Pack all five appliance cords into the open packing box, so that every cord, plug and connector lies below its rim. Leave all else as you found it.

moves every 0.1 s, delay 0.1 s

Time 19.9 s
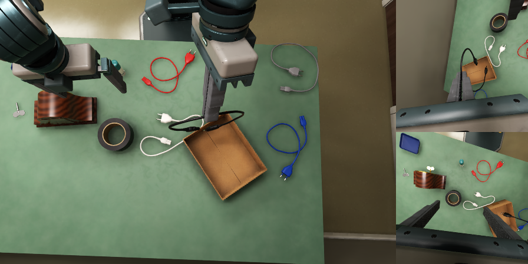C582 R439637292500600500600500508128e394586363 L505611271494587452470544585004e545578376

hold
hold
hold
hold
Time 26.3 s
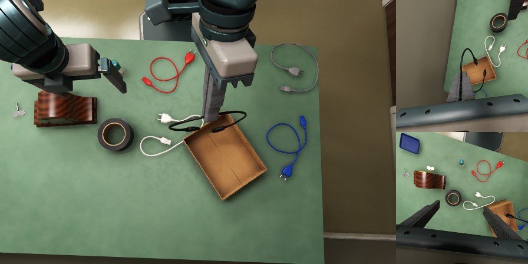C582 R439637292500600500600500508128e394586363 L505611271494587452470544585004e545578376

hold
hold
hold
hold
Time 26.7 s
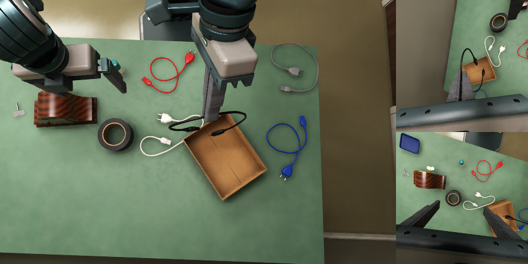C582 R439637292500600500600500508128e394586363 L505611271494587452471544585004e545578376

hold
L501509502
L501520502501500500500
L501537502502500500500
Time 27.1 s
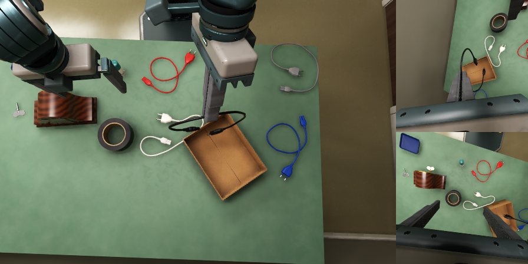C582 R439637292500600500600500508128e394586363 L505612271494587452471544585004e547578376

L502550501503500500500e514513492
L501560501503500500500
L502566500503502499500
L506567497503508496500
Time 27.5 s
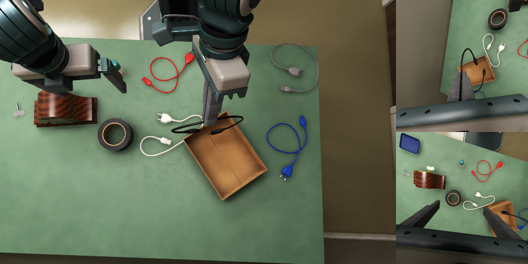C582 R439637292500600500600500508128e394586363 L505627270494589454471542586004e552581375

L510565493503517492500
L515561488502526487500
L518557485502533484500
L518554484501537483500
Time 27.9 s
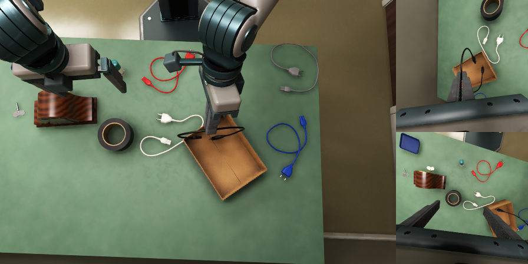C582 R439637292500600500600500508128e394586363 L508647268495591458490541590004e556591369

L517552484501538483500
L514551486501539483500e499538481
L513551488500539483500
L509551491501540483500
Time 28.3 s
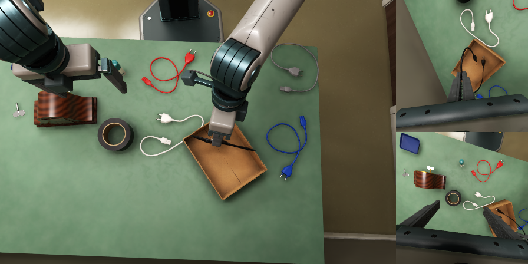C582 R439637292500600500600500508128e394586363 L513663262495592462534538586004e558602364

L506552493501540483500
L503552494501540483500
L499552496501541484500
L496551498501541485500
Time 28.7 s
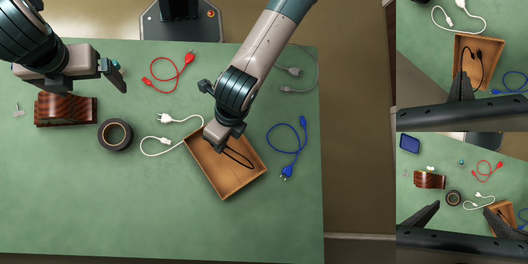C582 R439637292500600500600500508128e394586363 L515680260496593465572527563004e557612359

L494551501501541485500
L491551504501541485500
L488551506501540486500
L485550508501540486500
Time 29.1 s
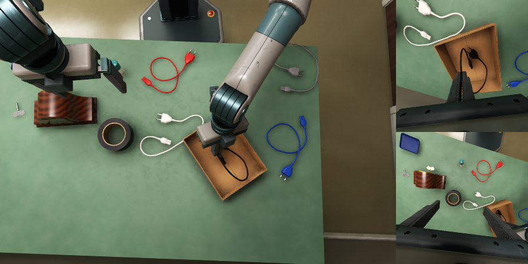C582 R439637292500600500600500508128e394586363 L513696259496595468596513526004e555622356

L484548508502538487500
L487542507502534489500e484529493
L492534504502528491500e484526494
L500526500501518494500e487522495
